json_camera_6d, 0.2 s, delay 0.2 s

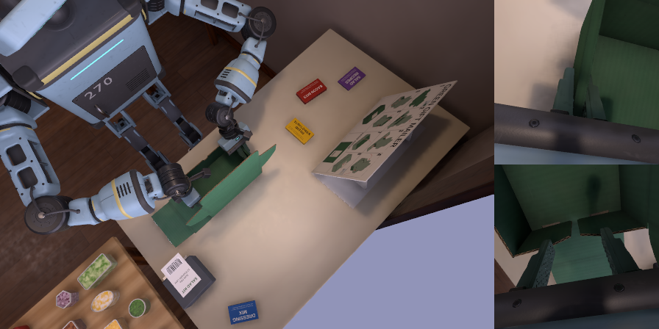R -182 109 997, 10 33 94, 67 68 -31, 58. L 0 -31 1078, 43 63 65, -73 66 -16, 8. Base. Camera 1049, -9 -31 -95
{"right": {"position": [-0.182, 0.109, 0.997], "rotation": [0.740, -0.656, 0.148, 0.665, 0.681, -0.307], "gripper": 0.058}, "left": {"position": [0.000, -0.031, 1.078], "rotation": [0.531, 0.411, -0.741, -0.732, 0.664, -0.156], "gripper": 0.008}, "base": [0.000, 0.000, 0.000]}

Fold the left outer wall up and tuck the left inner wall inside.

{"right": {"position": [-0.183, 0.116, 1.013], "rotation": [0.741, -0.652, 0.158, 0.666, 0.687, -0.291], "gripper": 0.060}, "left": {"position": [0.002, -0.022, 1.101], "rotation": [0.537, 0.414, -0.735, -0.732, 0.662, -0.162], "gripper": 0.009}, "base": [0.000, 0.000, -0.001]}
